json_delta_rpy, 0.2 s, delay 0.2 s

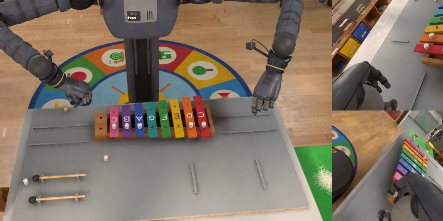R 403 -227 80, 0 0 -100, -9 100 0, 14, tips 15 26 124, 15 67 126, 6 43 74, -10 40 66, -22 39 59. L 521 375 140, 0 0 -100, -84 55 0, 14, tips 15 -27 124, 15 -68 126, 6 -43 74, -10 -40 66, -22 -39 59. Camera 1476 -10 1104, -70 6 -71, 7 100 1

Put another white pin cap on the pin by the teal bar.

{"right": {"position": {"x": -9.1, "y": -16.4, "z": -16.0}, "rotation": {"roll": 0.4, "pitch": 0.0, "yaw": 2.8}}}
